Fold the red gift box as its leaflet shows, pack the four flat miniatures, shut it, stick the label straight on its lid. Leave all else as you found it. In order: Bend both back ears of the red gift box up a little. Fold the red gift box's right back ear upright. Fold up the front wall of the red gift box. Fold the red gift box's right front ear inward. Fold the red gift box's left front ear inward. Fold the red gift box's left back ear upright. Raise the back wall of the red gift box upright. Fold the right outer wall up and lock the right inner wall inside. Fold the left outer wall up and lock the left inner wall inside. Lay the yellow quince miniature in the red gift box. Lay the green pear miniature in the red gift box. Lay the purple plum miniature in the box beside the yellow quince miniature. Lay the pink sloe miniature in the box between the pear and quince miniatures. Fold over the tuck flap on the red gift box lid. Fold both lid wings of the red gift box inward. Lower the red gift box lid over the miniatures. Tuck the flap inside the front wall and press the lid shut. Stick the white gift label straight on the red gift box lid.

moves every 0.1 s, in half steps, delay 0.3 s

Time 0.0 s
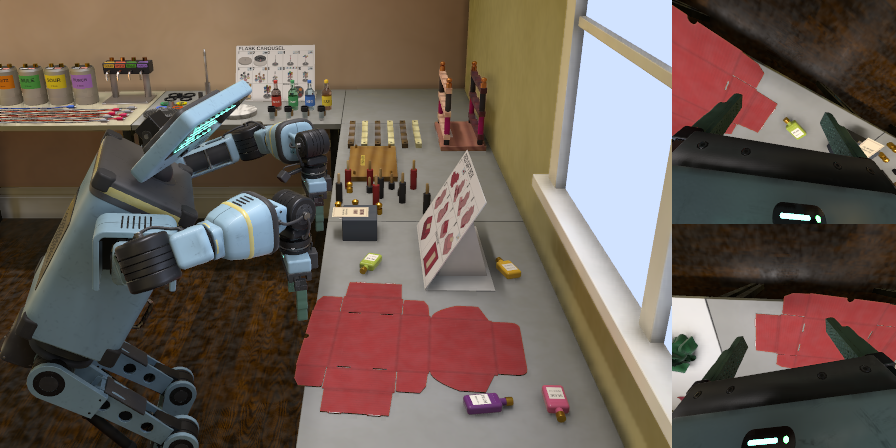C524 R476695583501600500477500597110e414645537 L481698695500600500478500598110e435660754

hold
E510500
E536502
E569503
E597505
E610505
E603505
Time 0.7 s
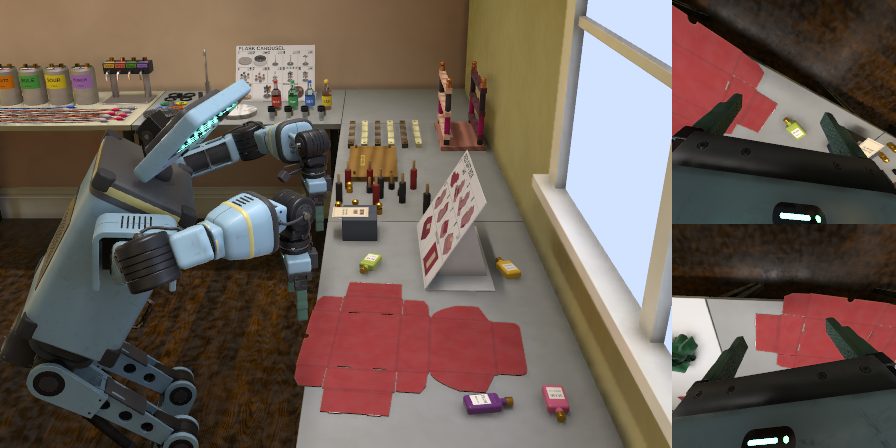C524 R476695583501600500477500597110e414645537 L481698695500600500478500598110e435660754

E577504
hold
hold
hold
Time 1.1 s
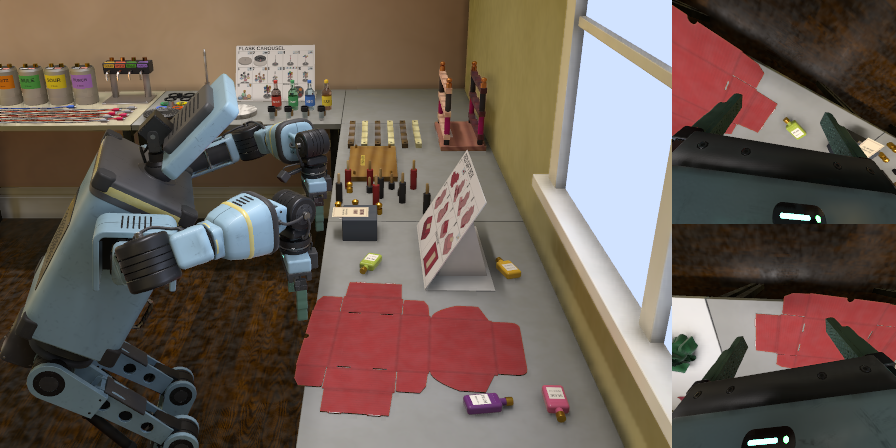C524 R476695583501600500477500597110e414645537 L481698695500600500478500598110e435660754

hold
hold
hold
hold
B502498497
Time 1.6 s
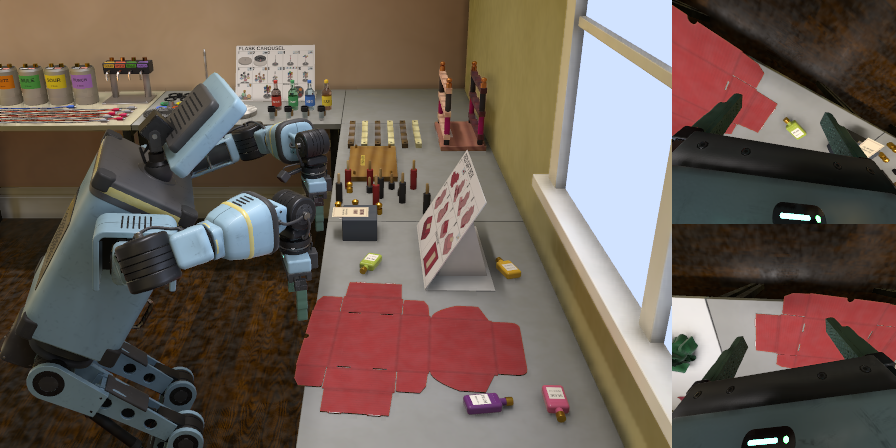C524 R476695583501600500477500597110e414645537 L481698695500600500478500598110e435660754

B508493485
B517485469
B525477454
B531471442
B533468436
B533468436
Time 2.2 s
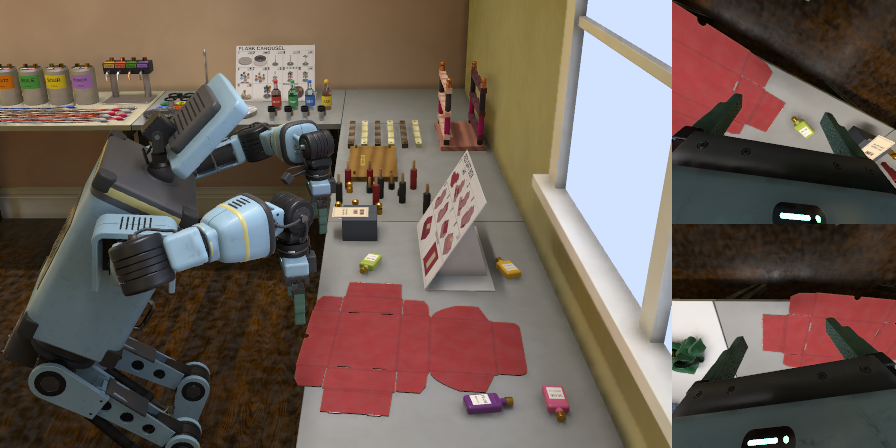C524 R476694576501600500482500598110e412645532 L486698687500600500483500599110e443660748

B531470441
B525476452
B518483466
B509492482
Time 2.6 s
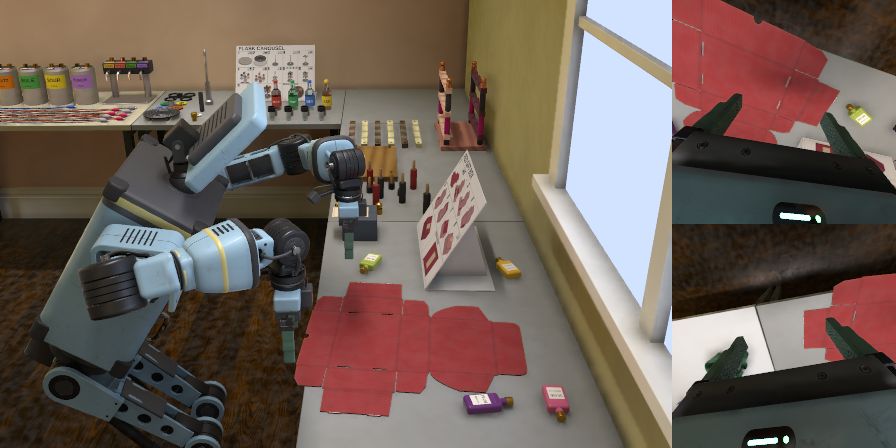C524 R473695539501600500503500600110e400645508 L507699645500600500504500600110e480660711

hold
hold
hold
hold
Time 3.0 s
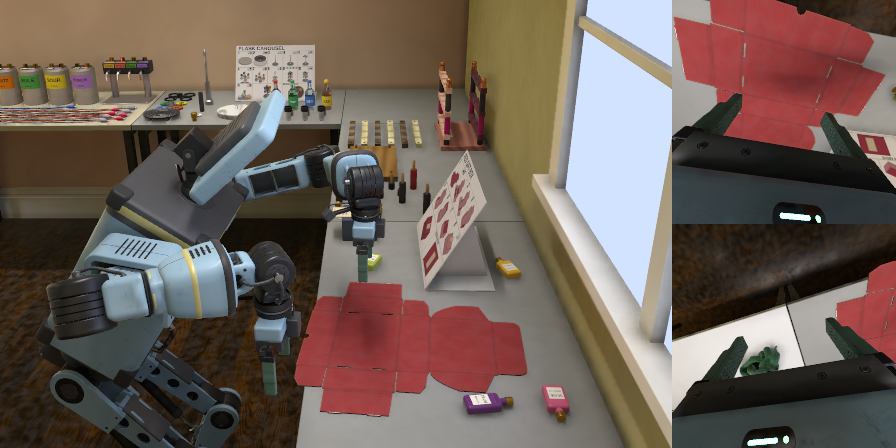C524 R470695523501600500512499599110e395645502 L513699626500600501513499599110e489660699

hold
hold
hold
hold
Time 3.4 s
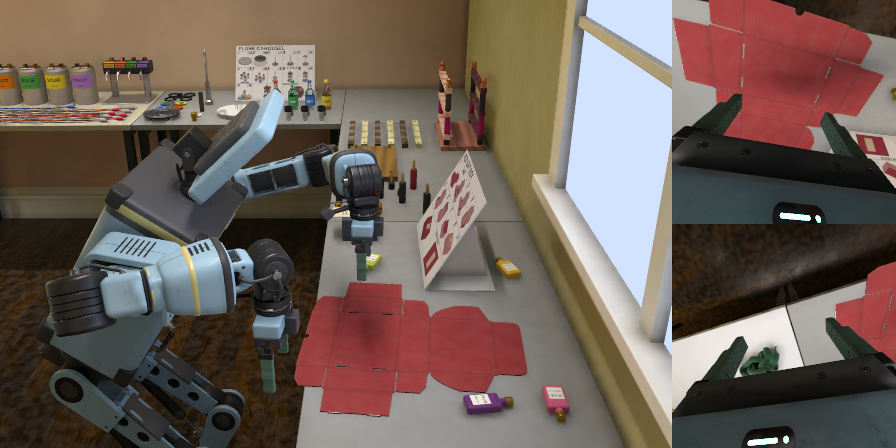C524 R470695525501600500512500599110e395645502 L512698628500600500513500599110e489660699

R500500498
R498502496
R494504492502502500500
R492504488502504500500
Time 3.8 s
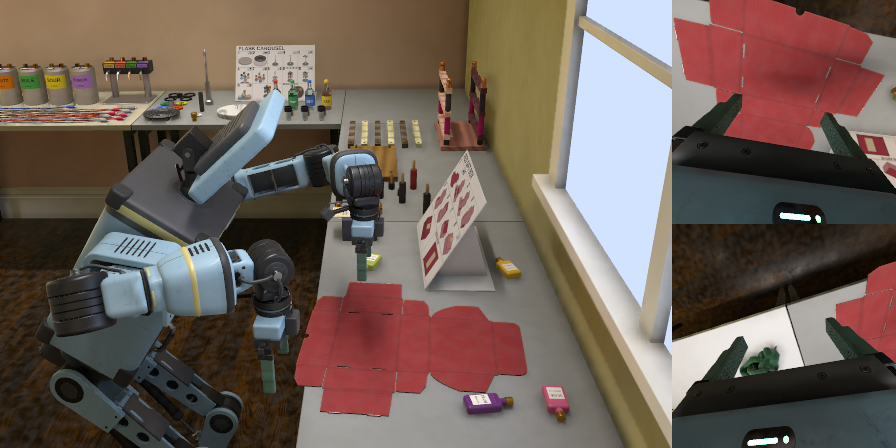C524 R470695525501600500512500599110e396645502 L512698628500600500513500599110e489660699

R490506484502506500500e486512494
R488510482504506498500e482518492
R488512480504506498500e480524490
R486516480504506500500e482530488
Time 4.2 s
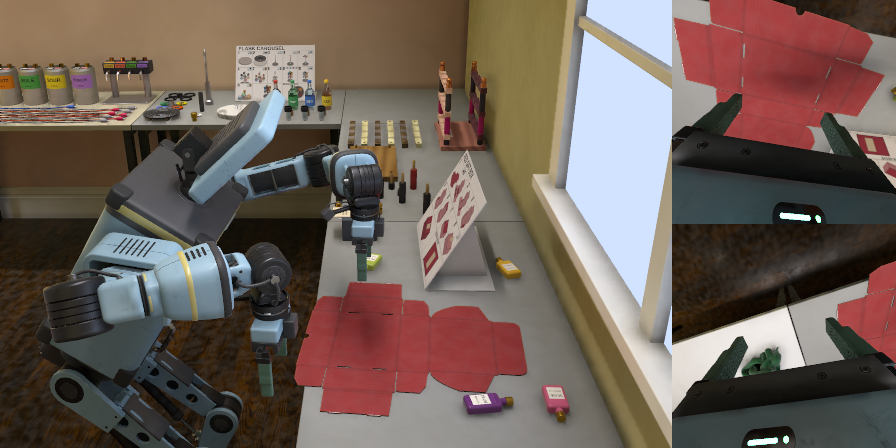C524 R468695522501600501514499599110e393647501 L512698628500600500513500599110e489660699

R484520480506506500500e482534488
R486524482506506500500e482538488
R486526484508506500500e486544488
R488530490508504500500
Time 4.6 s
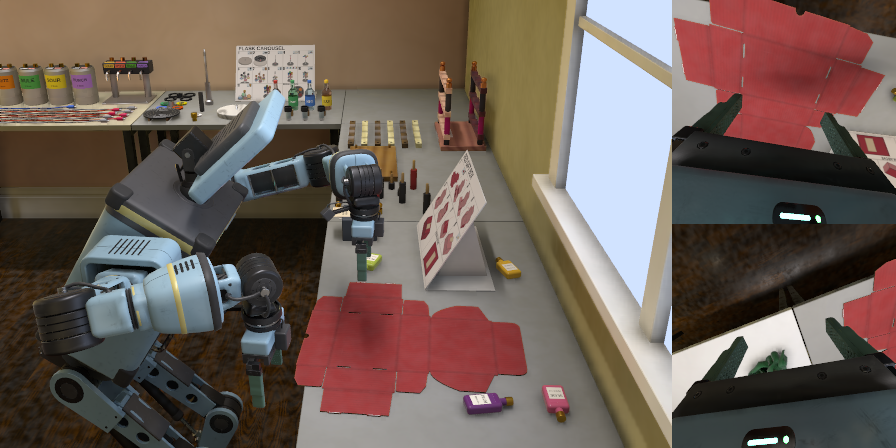C524 R466698519502600504518496598110e390652499 L512698628500600500513500599110e489660699

R492534494508502500500
R494536500510500502500e500554490
R500538506510498502500e508554492
R506538514510496502500e514560492
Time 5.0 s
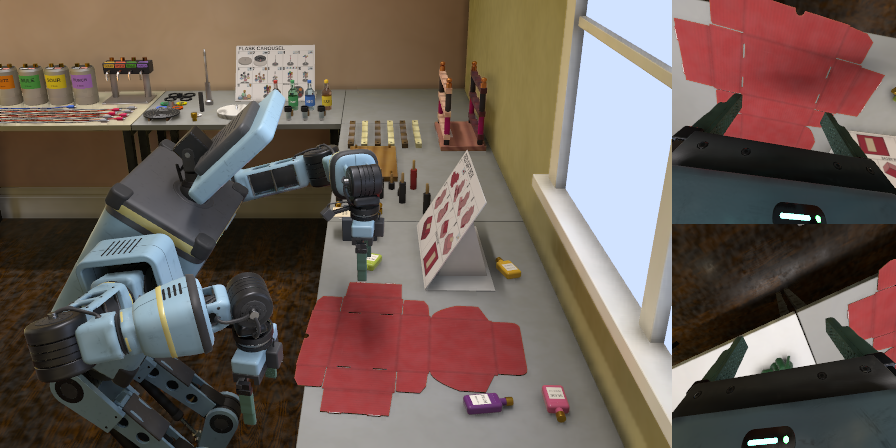C524 R462705515503599511522489597110e386665496 L512698628500600500513500599110e489660699

R510538522508492502500e522564496
R517536530508490502500e530558497 Le498500500
R521536536506488502500e536552499
R527528541504484500500e546550503
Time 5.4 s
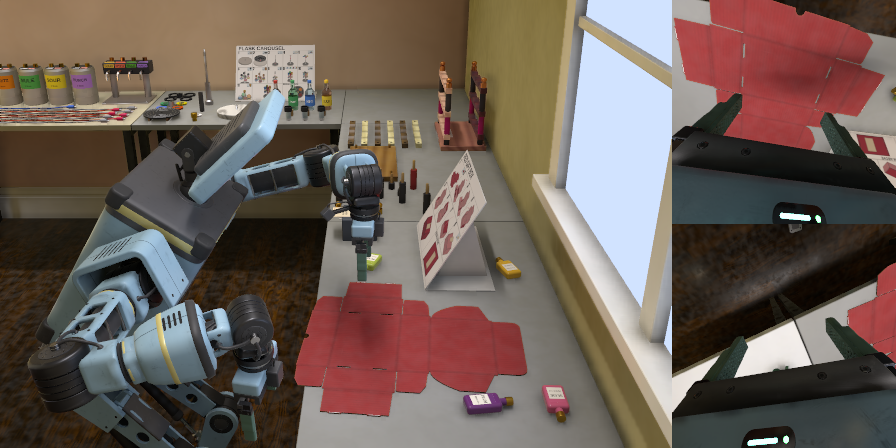C524 R463713517501598519520481596110e389678494 L512698628500600500513500599110e489660699

R531526547504482502500e556548507
R535520553500480500500e560538509
R537514555498478500500e568526513
R535508557496478500500e570522517
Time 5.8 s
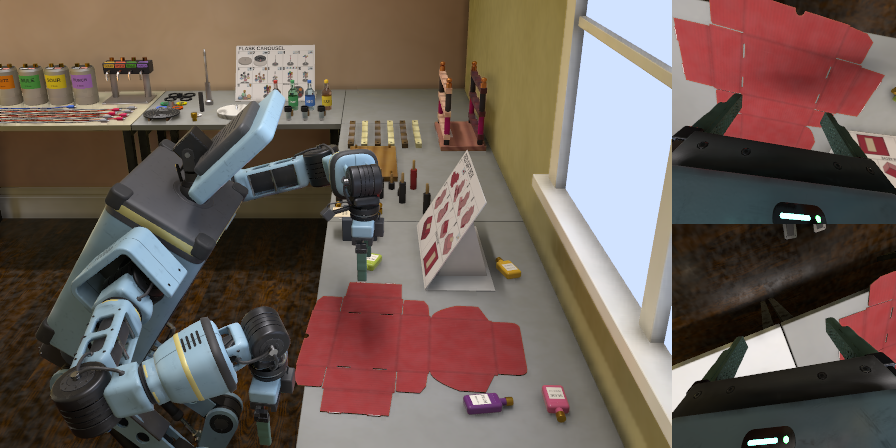C524 R467720524498597523512478597110e396687494 L512698628500600500513500599110e489660699

R537502559492478498500e570514519
R547500563494482498500e576504522
R563500565500494500500e583496528
R573498566504504504500e585488534
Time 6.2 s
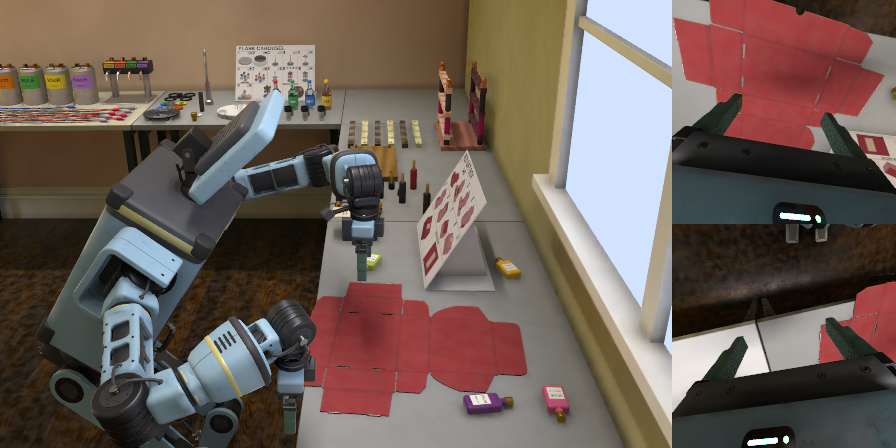C524 R475723536494598521496479598110e411694497 L512698628500600500513500599110e489660699

R573494564504510504500e583480538
R571492562502512502500e577470540
R565490559498512502500e571466543
R559484553494510500500e563462543
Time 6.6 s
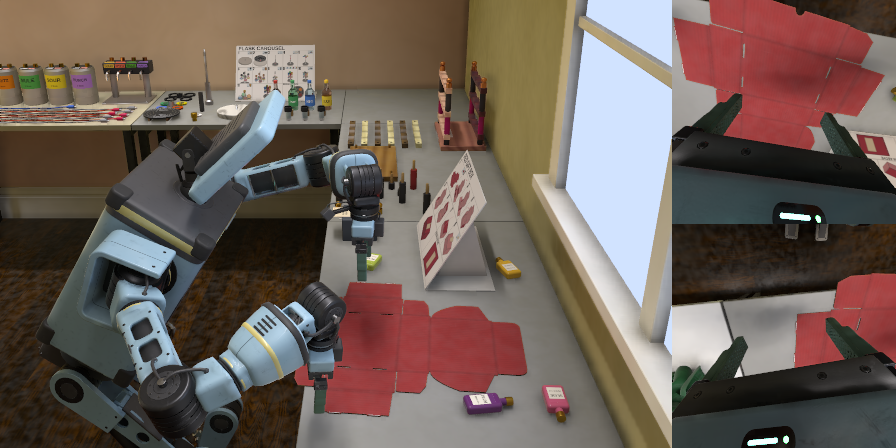C524 R490723552492598520491480598110e434692506 L512698628500600500513500599110e489660699

R555484547492510498500e553460541
R553482541490512496500e545456539
R547482535488510496500e539456539
R541482529488508496500e533456537
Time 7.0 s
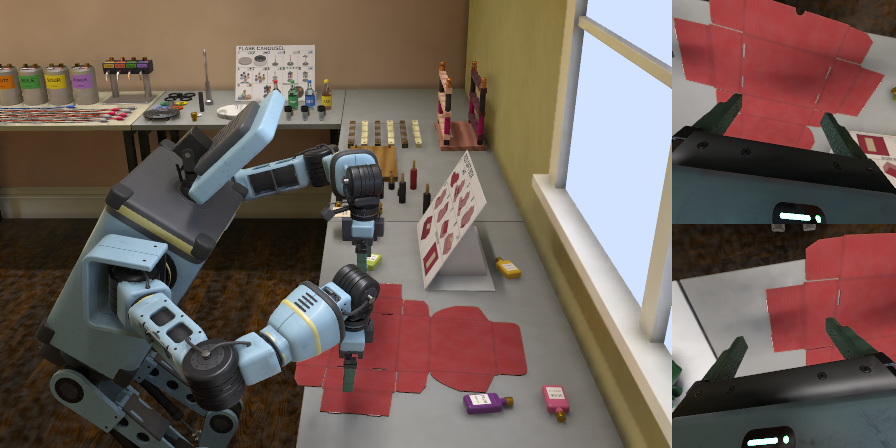C524 R505720565492598518500482598110e448684515 L512698628500600500513500599110e489660699

R535482525488508496500e531460537
R530484519488508496500e525464533
R526482515490506494500e517464526
R522482512492504494500e510470522
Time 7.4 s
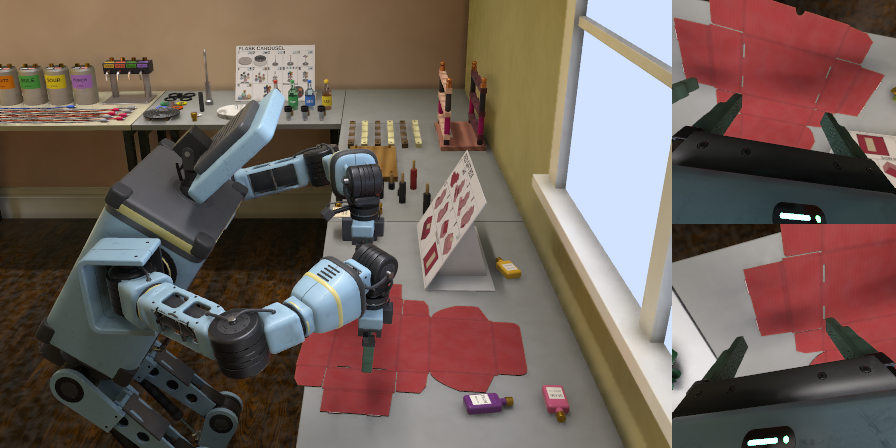C524 R515716572495599509507491599110e456674524 L512699628500600500513500599110e489660699

R516488510494504496500e508478518
R512494506496504496500e508486514
R508494502496502498500
R504496502
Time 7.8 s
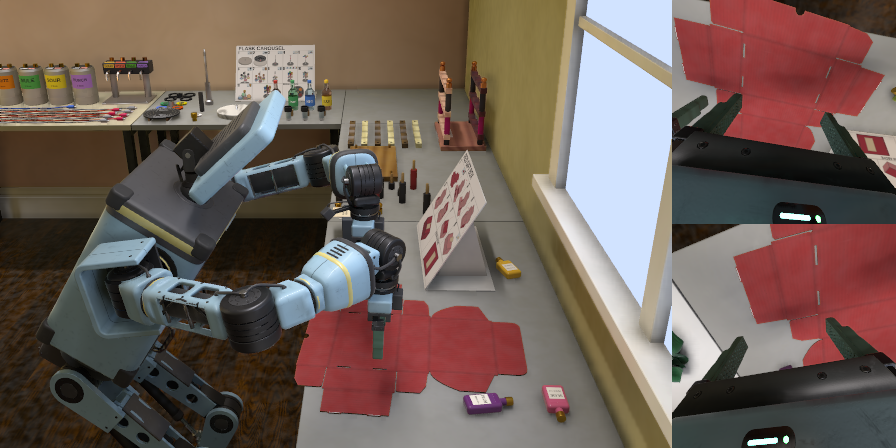C524 R520713575499600502511498599110e460668530 L512698628500600500513500599110e489660699

hold
hold
hold
R508512494500500500460 L517516526500500500460
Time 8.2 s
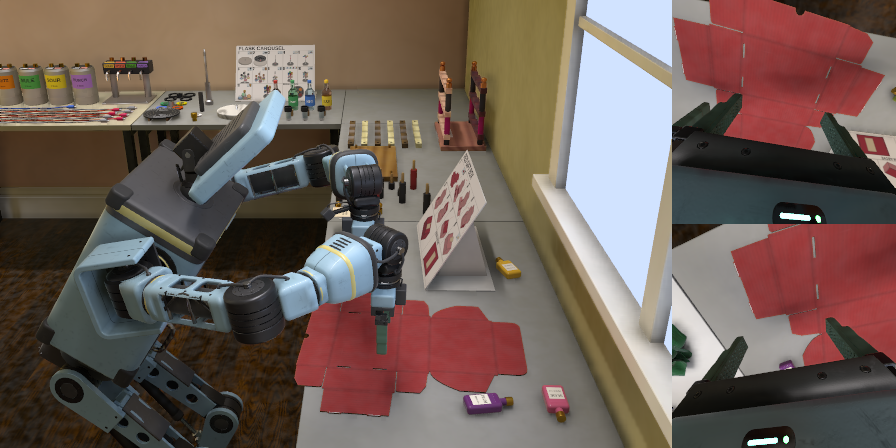C524 R522712576500600500513500599110e460666531 L512698628500600500513500599110e489660699

R516526490500500500460 L535532551500500500460
R524538487500500500460 L545542569500500500460
R528542485500500500460 L550544575
R528546483500500500460 L552546579
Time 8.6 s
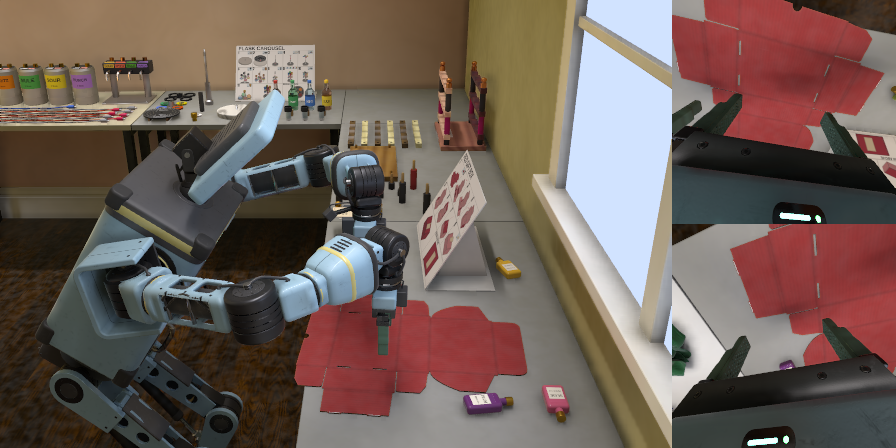C524 R523713575500600500513500599095e461667531 L515701632500600500513500599110e489661701

R526550483500500498460 L552548579
R524552485500500498460 L552548579
R520554488500500500470e506522508 L552548579500500500460
R512556492e502520504 L552548579500500500460
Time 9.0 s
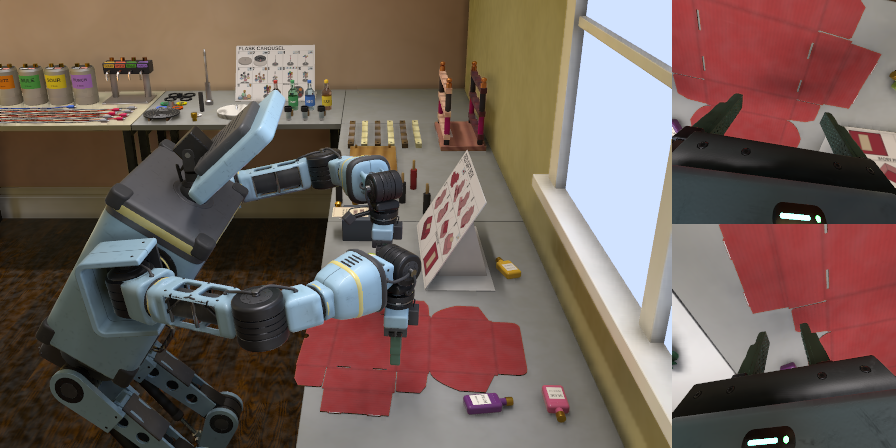C524 R529723572500600500513500599037e462672533 L526711648500600500513500599102e490667714

R506554498e504522504 L552548579500500500460
R502548500 L550554575500500498460
R500542500 L545562567500500498463
R500532500 L531574545
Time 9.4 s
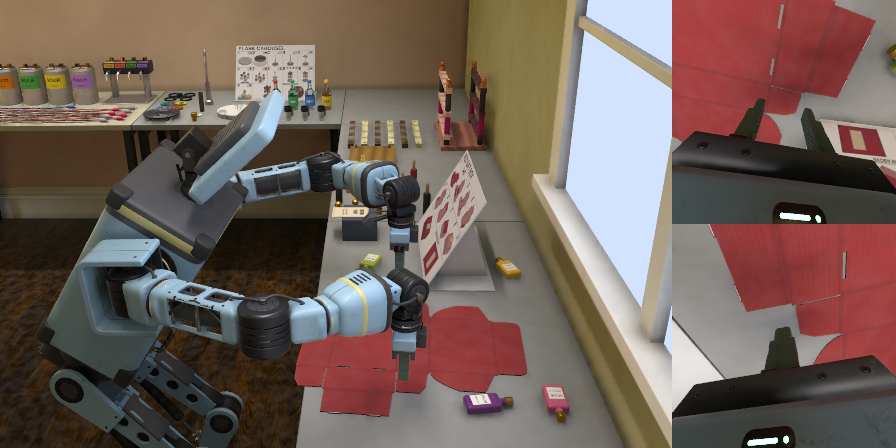C524 R532737569500600500513500599000e464679534 L539723668499600500513500599037e488675726

R500522500 L514584522
R500518500 L504572508
R500520500 L502552502
R500520500 L500538500
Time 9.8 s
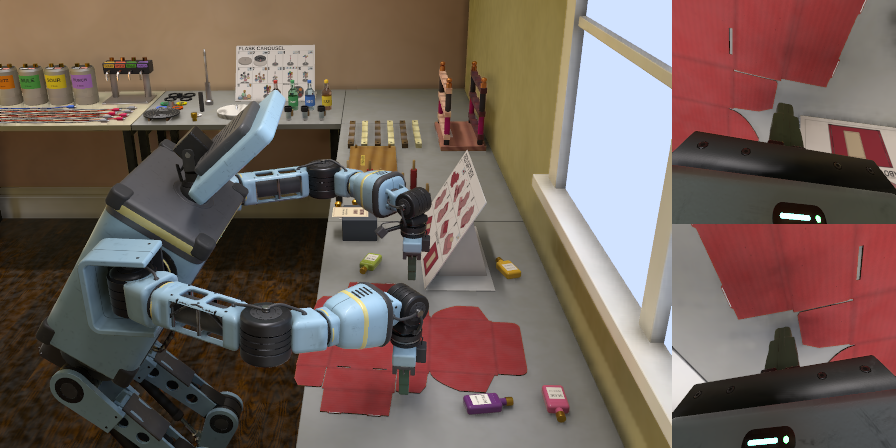C524 R532744569500600500513500599000e464682535 L546737678500600500513500599000e487681729

R500518500 L500534498
L500520498
hold
hold
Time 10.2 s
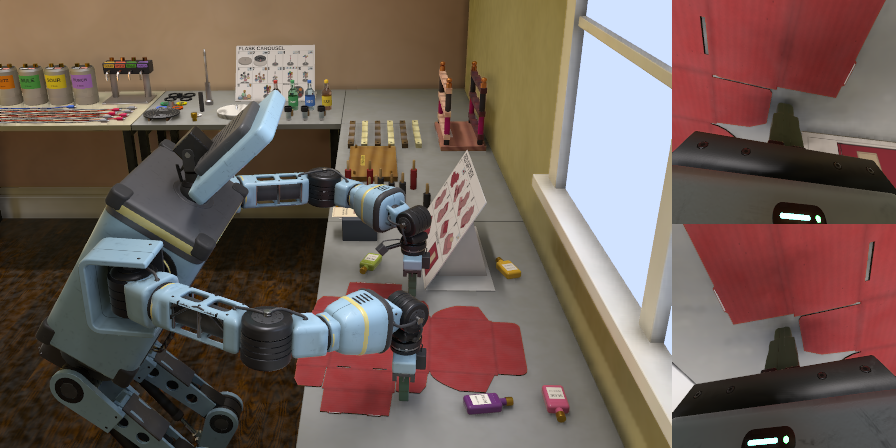C524 R532748569500600500513500599000e464684535 L546749679500600500513500599000e487688729

R500512500 L500510500
R500516500 L500514500
L500516498
hold
hold
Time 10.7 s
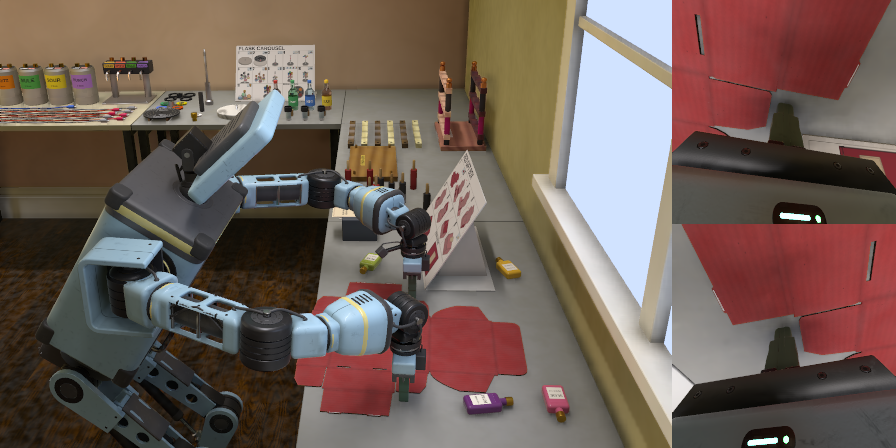C524 R532748569501600500513500599000e464685535 L546749679501600500513500599000e487688729

R504512508 L500512494
R508508514 L500510488
R508508522 L498508482
R506508522 L497508476
hold
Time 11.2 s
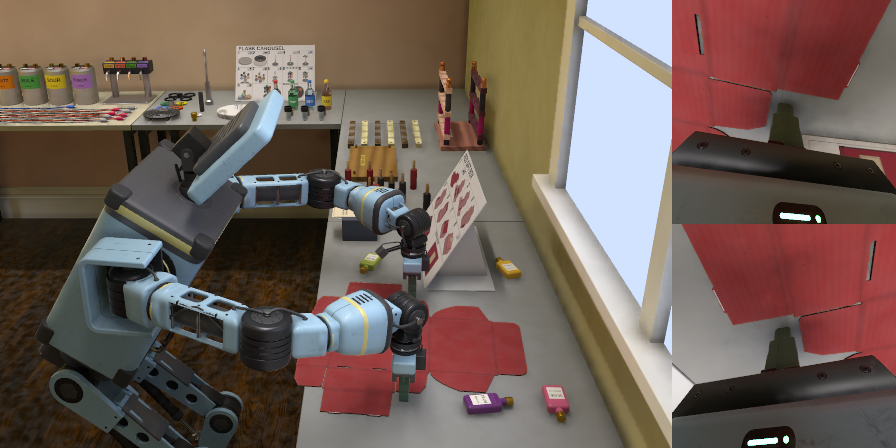C524 R532748570500600499513501599000e464685535 L546749679501600500513500599000e487688728

R502508510
hold
hold
R500502506 L498502492e500492500
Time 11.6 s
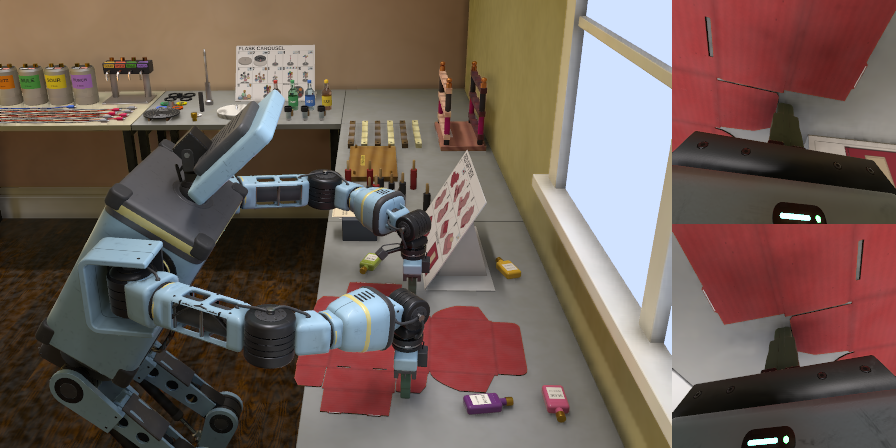C524 R533748572500600499513501599000e466685538 L546749677501600500513499599000e488688727

R498496506 L496496494
R496484506 L494484500
R492472514 L492472504
R491462526e504476504 L492462502
R495456534 L490456494
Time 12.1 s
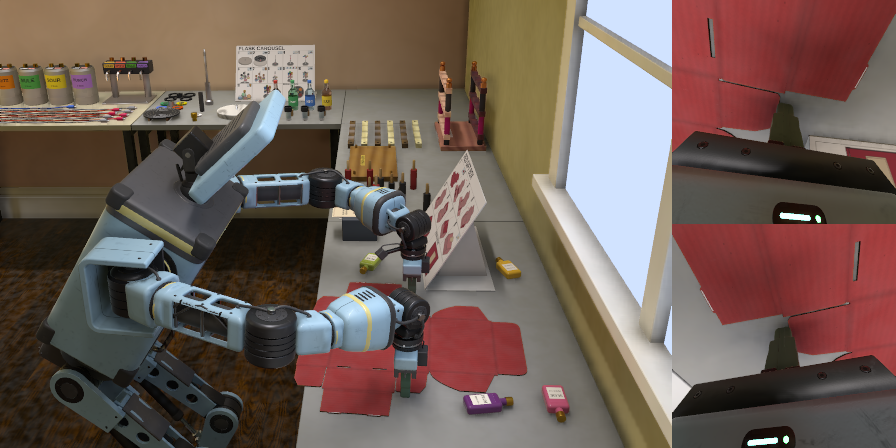C524 R533747573500600499513501599000e466685538 L545749676500600500513500599000e488687727

R499454540 L491454476
R501460538 L489460470
R500482518508500500500 L482474498
R498502490514500500500 L471488527500500504540
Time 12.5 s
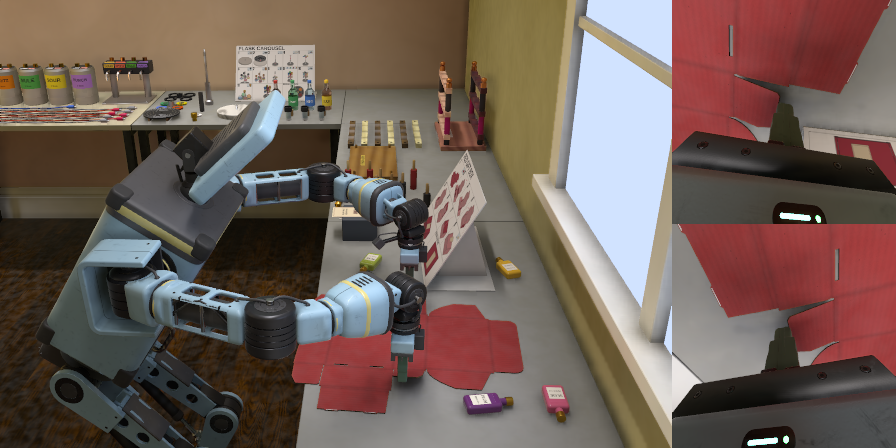C524 R532737578500600499513501599000e467679539 L544739676501600500513500599000e487682729

R495510468516500498500 L456492503500500512540
R495510462518500498500 L441494453502500522540
R495522468520500498500 L440500425505500526540
R498532482522500498500 L448508417505500528540
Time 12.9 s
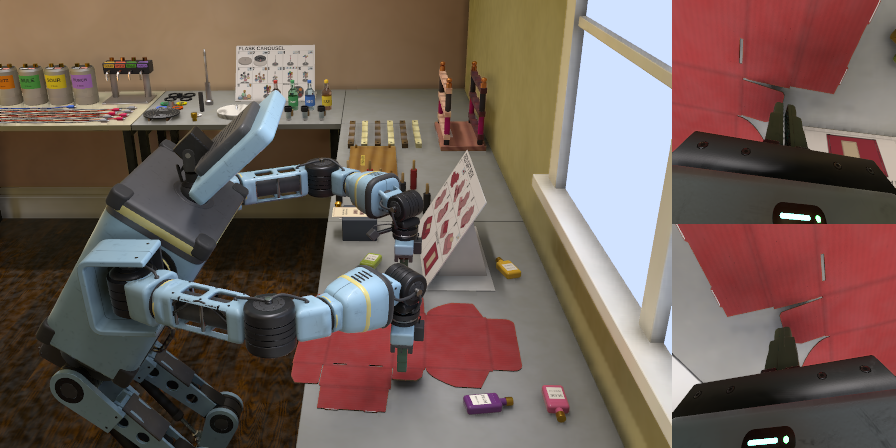C524 R532736579500600505513495599000e466679538 L539735677498600500513500599012e486681732

R500536498520500498500 L458522419503500530540
R500536504518500498500e488522486 L468532423503500532540
R500530504516500498500 L481534436503500528534
R500524502512500498500 L487532452502500522500
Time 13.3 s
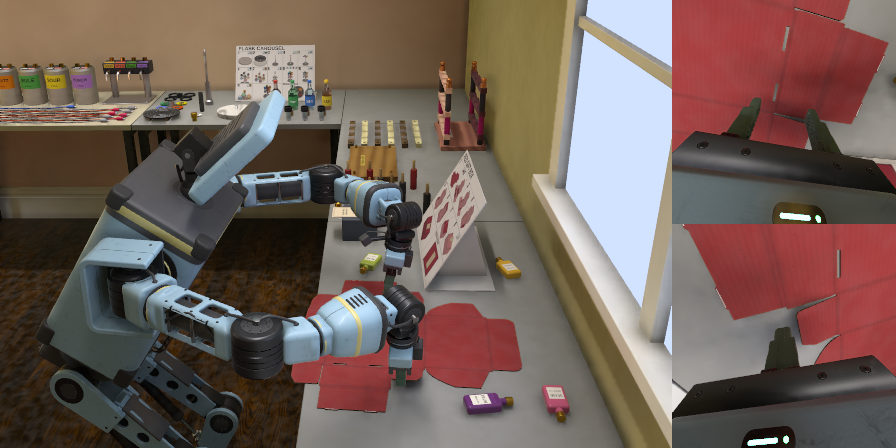C524 R531741573503598520513479597000e461684529 L526736661479598503513500599069e489682722

R500512502506500500500 L493520474502500512500
hold
L500500502500500500500
L500500502
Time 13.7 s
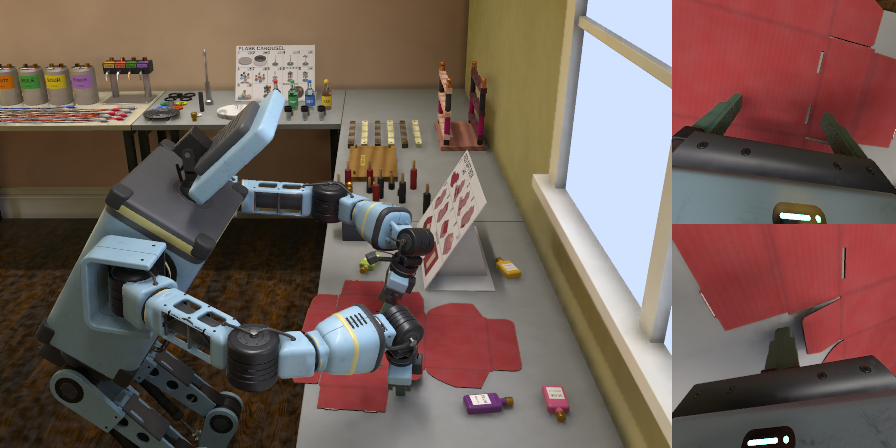C524 R531747574504595531512469594000e458689527 L522743648460591505513500599110e491688701

L500502500
L500516500
R500500504 L498530502500498500500
R502492520502498500500 L496536502
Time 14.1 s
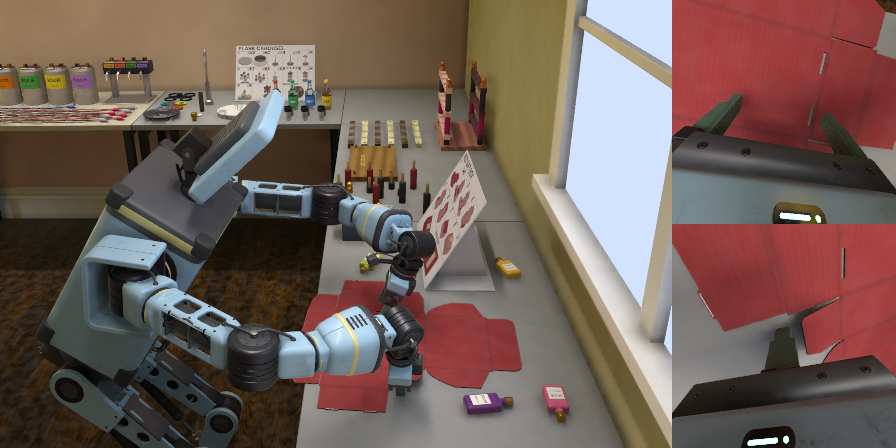C524 R531747574504595531512469594000e458689527 L522743648460591505513500599110e491688701

R505480536506496500500 L496534502500498500500
R507462546512498498500 L496528502
R509450556516500498500 L496530502
R510456574512500500500
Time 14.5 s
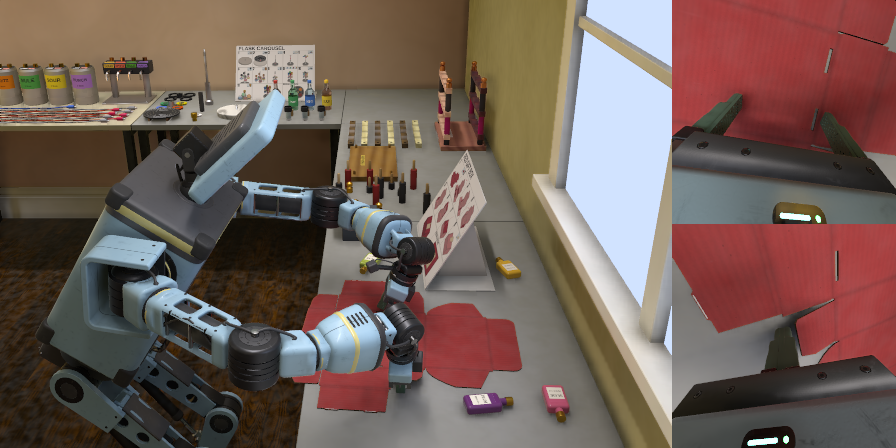C524 R531745578504595532511467594000e460689529 L522747648460592505512500599110e491690701

R510470576e523486534
R510490574496500500500e531484545
R512510572492500500500e529494551
R509532564492500500500e525508549
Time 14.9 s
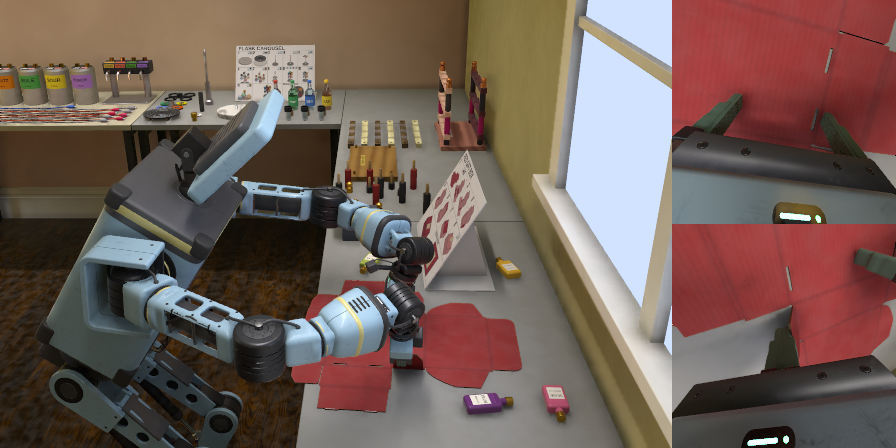C524 R533735591504592540511460591000e463686533 L522747648460592505512500599110e491690701

R509548550492500502500e519514546
R507552532492500502500e515514536
R504544516494500500500
R504526506
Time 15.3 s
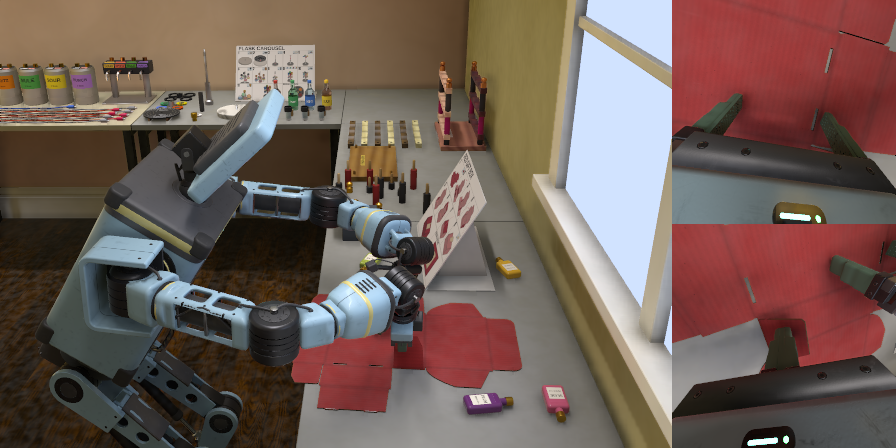C524 R534741605504594534511466593000e469687544 L522747648460592505512500599110e491690701

R502508500
R502484492
R498458482498500502500
R485442470486500500500
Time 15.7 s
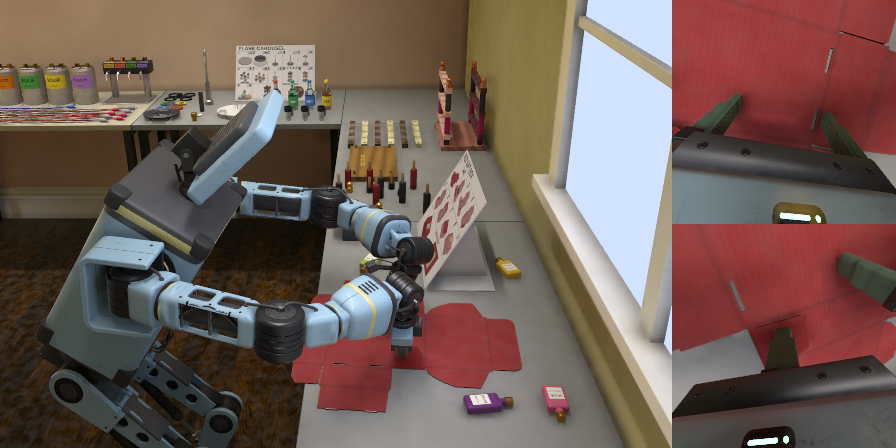C524 R535745607504595531511469594000e470689547 L522747648461592505512500599110e491690701

R469442467474500499500
R453450475468502497500
R438462487466502495500e492446486
R424480504472500491500e488452482
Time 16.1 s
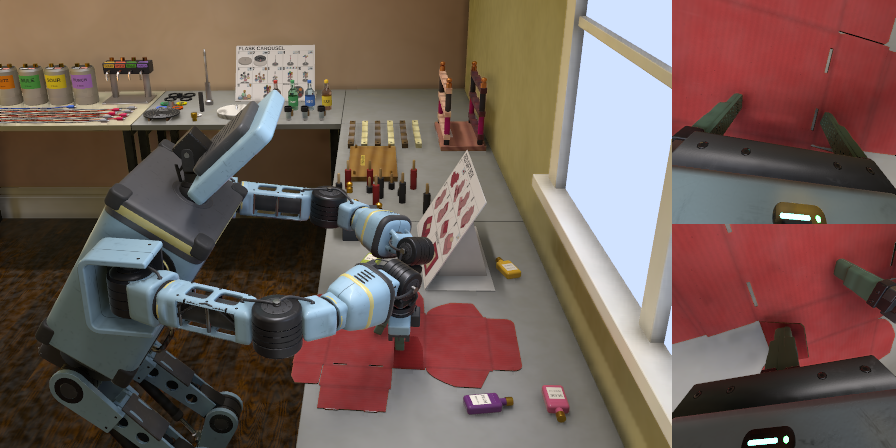C524 R532736603504597524511476596000e469684544 L522747648460592505512500599110e491690701

R414496518480500488500
R411512528490500488500
R415522534496500486500
R415526538498500486500
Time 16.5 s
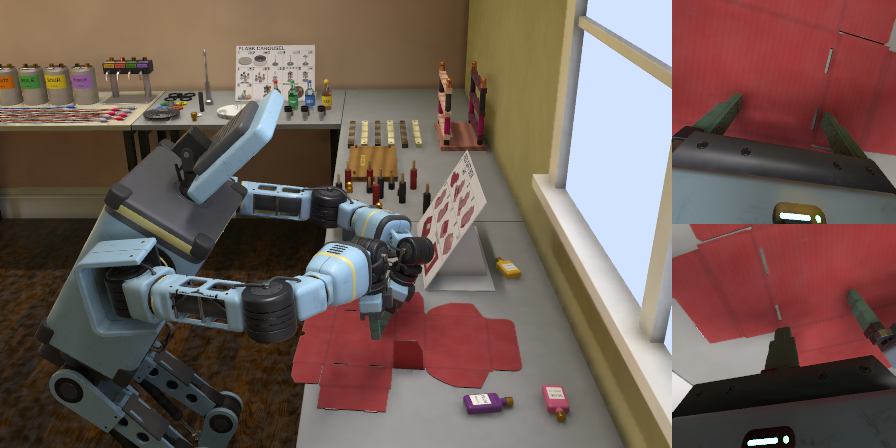C524 R514729603512599500511499599000e466671539 L522747648460592505512500599110e491690701

R417526544500500486500e506498512
R423526552500500486500
R431526561500500486500
R439528569498500486500
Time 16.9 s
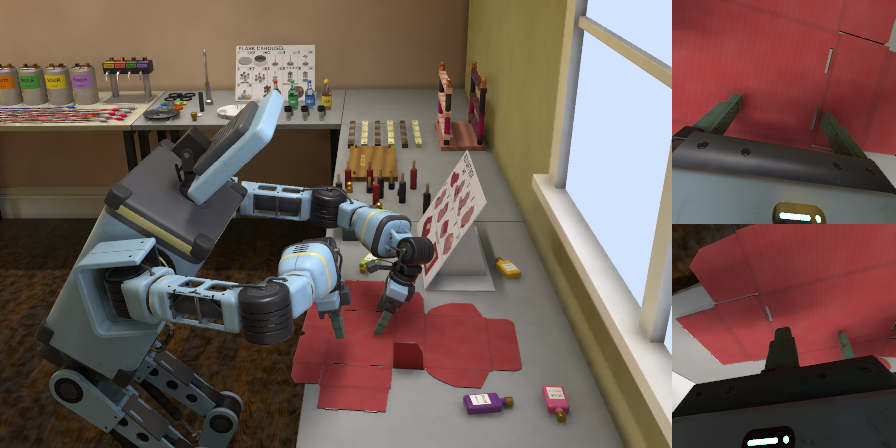C524 R497733610522598497511500599000e465672537 L522747648460592505512500599110e491690701

R446528575498500484500
R450528579500500484500e530512601
R452526577500500486500e522512610
R459522567500500488500
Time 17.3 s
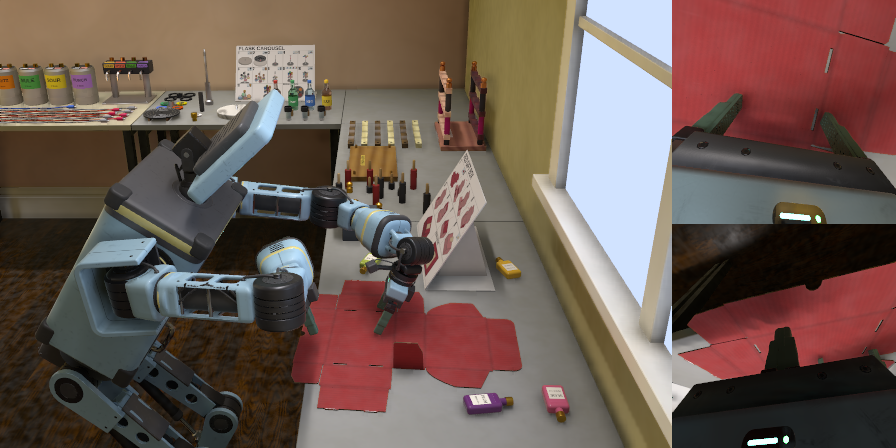C524 R481739624534594496511501599000e470673549 L522747648460592505512500599110e491690701

R469522553500500488500
R487538528498500484500
R504552508498500478500
R520538498500500478500
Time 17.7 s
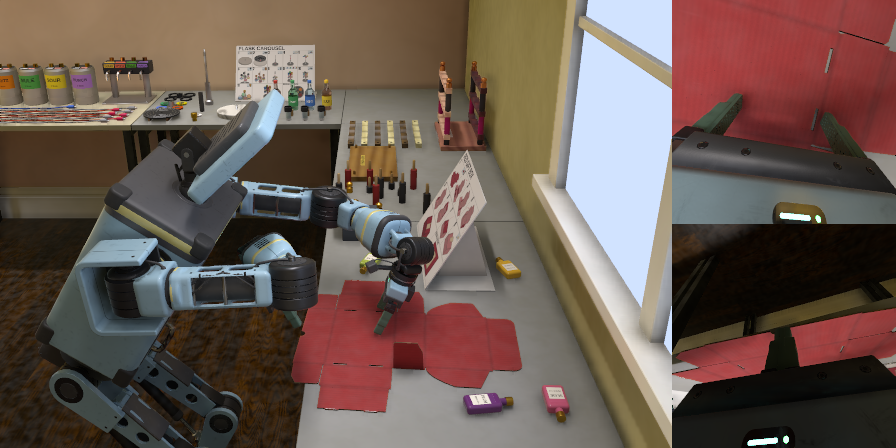C524 R471744640544590495511500599000e476676571 L522747648460592505512500599110e491690701

R530512497500500484500e500496508
R528480497e500478494
R522452498500500504500e500464478
R528442495500500510500e499460464
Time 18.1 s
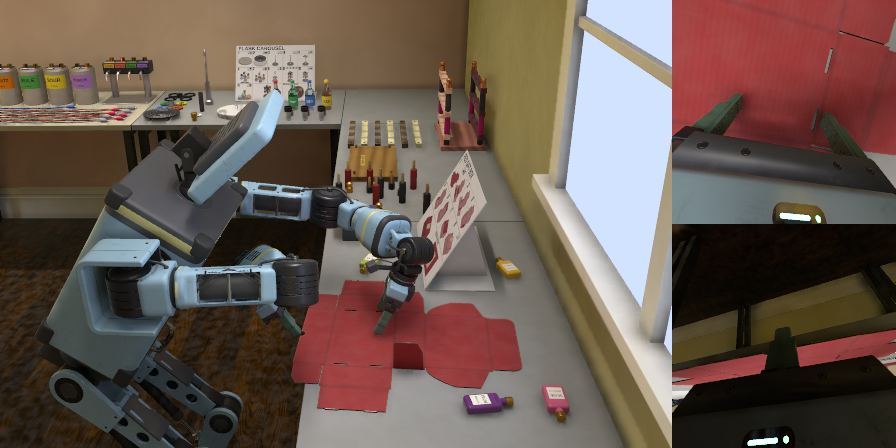C524 R472752642557582494511500599000e476681582 L522747648460592505512500599110e491690701

R542444495500500510500e497460460
R554452495500500510500
R560460493502500510500
R564474493502500512500
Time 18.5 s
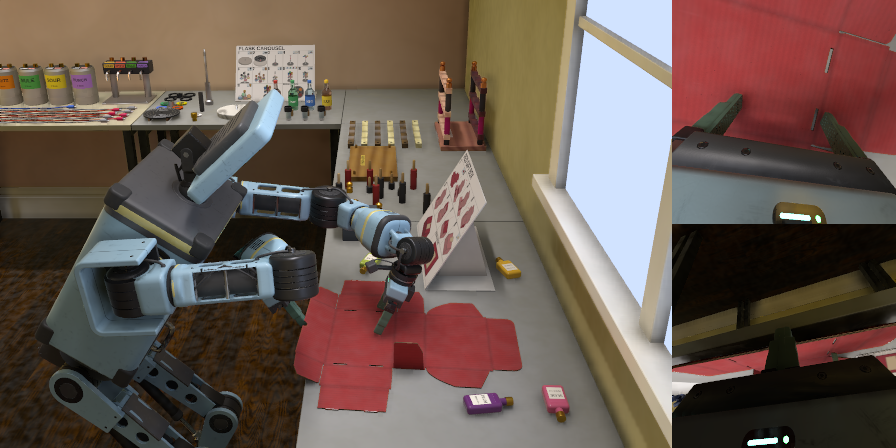C524 R478741641553584494511500599000e475673576 L522747648460592505512500599110e491690701

R570484493500500512500
R570500493500500510500
R568518493502500510500
R560536493502500512500e502522492
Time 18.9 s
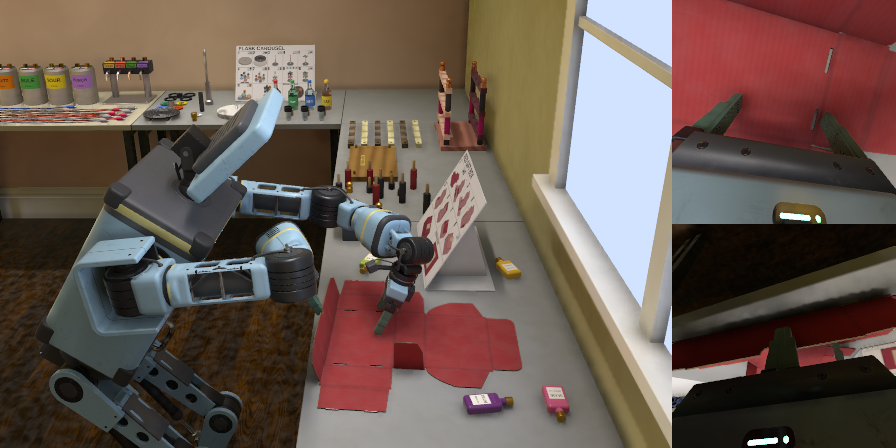C524 R489735640547588495511500599000e475670570 L522747648460592505512500599110e491690701

R552548493502500512500e502526496 Le500512504
R536548495500500510500
R530550495500502508500
R526548495500502506500
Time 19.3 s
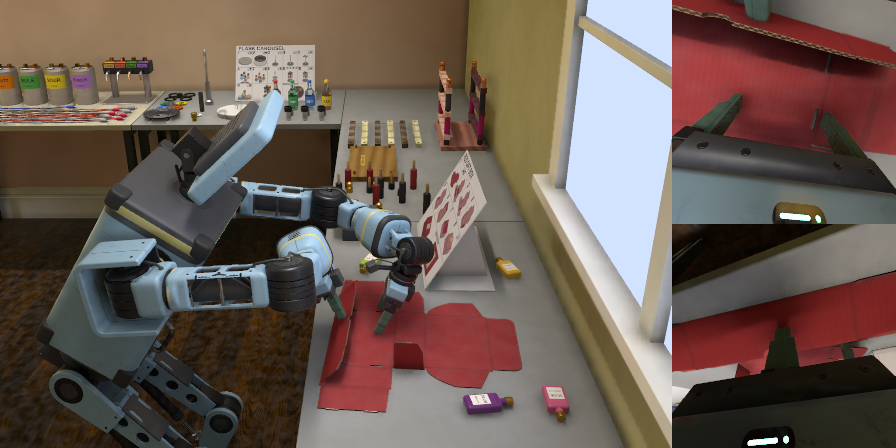C524 R501739639539592496511500599000e475673566 L522747648460592505512500599110e491691701

hold
R520540496500500504500
hold
R518536498
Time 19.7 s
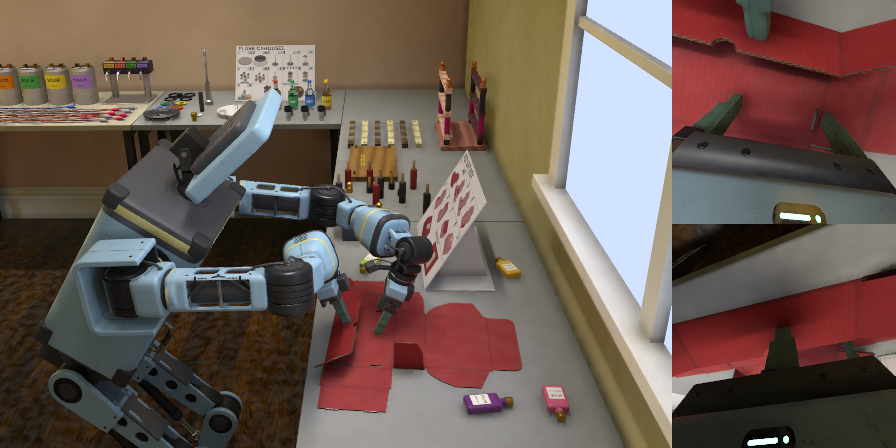C524 R503742639536593496512500599000e475676566 L522747648462592504512500599110e491690701

hold
hold
hold
hold
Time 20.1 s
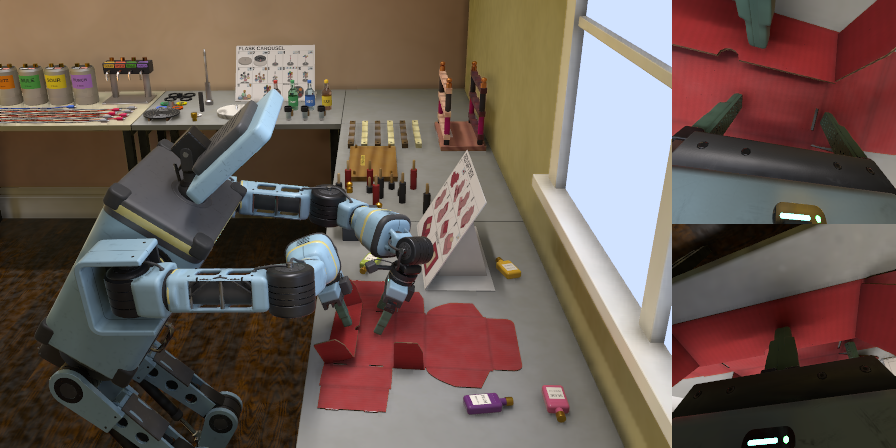C524 R504743638535594496512500599000e475677567 L522747648461592505512500599110e491690701

hold
R510518498
R500496498500500494500
R482470498500500488500
